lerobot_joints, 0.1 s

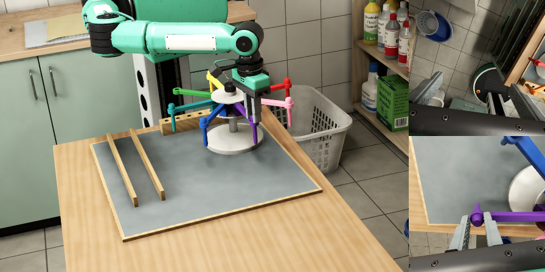R joints 97 17 -96 66 -83 89 -42, 722 -78 1024, 2 0 -100, -100 -2 -2, 23. L joints 131 52 -109 91 -65 104 -142, 569 349 1238, 0 0 -100, 0 -100 0, 110. Torso joints 624. Base. Camera 2109 -820 1794, -81 35 -46, 44 89 -9
{"right_j1.pos": 97.5, "right_j2.pos": 16.8, "right_j3.pos": -95.5, "right_j4.pos": 66.1, "right_j5.pos": -82.9, "right_j6.pos": 88.7, "right_j7.pos": -42.3, "right_grip.pos": 21, "left_j1.pos": 131.1, "left_j2.pos": 52.0, "left_j3.pos": -108.7, "left_j4.pos": 91.2, "left_j5.pos": -65.1, "left_j6.pos": 103.8, "left_j7.pos": -141.9, "left_grip.pos": 100, "t1.pos": 624.5, "forward.pos": 0.0, "left.pos": 0.0, "turn_left.pos": 0.0}

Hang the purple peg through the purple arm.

{"right_j1.pos": 97.4, "right_j2.pos": 16.9, "right_j3.pos": -95.6, "right_j4.pos": 66.4, "right_j5.pos": -82.9, "right_j6.pos": 88.7, "right_j7.pos": -42.1, "right_grip.pos": 30, "left_j1.pos": 131.2, "left_j2.pos": 52.0, "left_j3.pos": -108.7, "left_j4.pos": 91.2, "left_j5.pos": -65.1, "left_j6.pos": 103.9, "left_j7.pos": -141.8, "left_grip.pos": 100, "t1.pos": 624.4, "forward.pos": 0.1, "left.pos": -0.1, "turn_left.pos": 0.0}
